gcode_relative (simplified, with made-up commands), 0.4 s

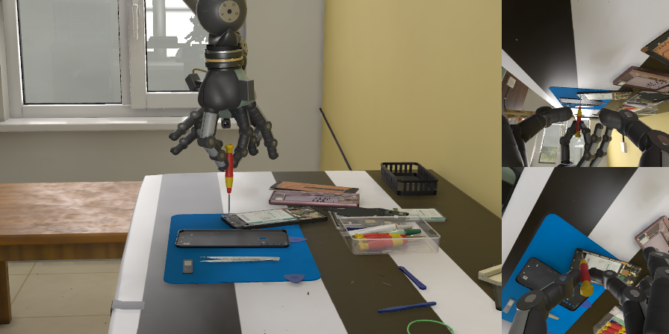R 339 91 801, 5 5 -100, 75 66 7, 6, tips 0 -13 144, 23 78 145, 0 10 146, -23 78 145. L 347 263 786, 0 -71 -70, 100 0 0, 29, tips 0 25 129, 23 -102 129, 0 -22 131, -23 -103 129. Base. Camera 307 -1061 1051, 6 97 -22, 100 -6 0

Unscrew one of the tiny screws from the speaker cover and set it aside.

T1 G91 G1 X0.4 Y0.4 Z5.9 A0.0 B0.0 C0.0 S0.0
T2 G91 G1 X0.0 Y0.0 Z0.0 A0.0 B0.0 C0.0 S29.2
